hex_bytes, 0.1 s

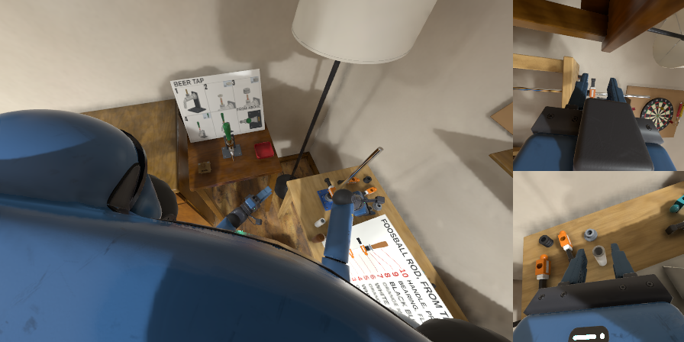R 501 747 230, 79 62 5, 6 0 -100, 46. L 59 789 325, 77 -12 63, -9 -99 -8, 38. Base. Camera 847, 0 87 49, 100 0 0

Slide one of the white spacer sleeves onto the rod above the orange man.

7C380086480080080083A800800800800800800993800800800
